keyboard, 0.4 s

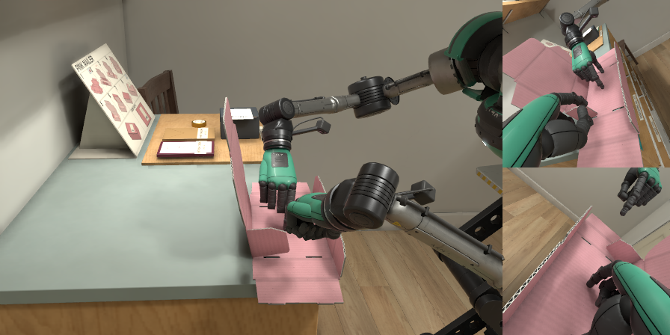R 74 480 953, 0 100 -1, 2 -1 -100, 50, tips 14 2 124, 15 91 125, 6 43 72, -10 40 65, -22 39 59. L 106 414 702, -11 97 24, 33 26 -91, 0, tips 32 -78 95, 29 -110 121, 5 -40 64, -10 -38 59, -22 -37 55. Base. Camera 1347, 0 36 93, 100 -1 0

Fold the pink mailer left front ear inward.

R> x3 L> d62 f50 s22 e14
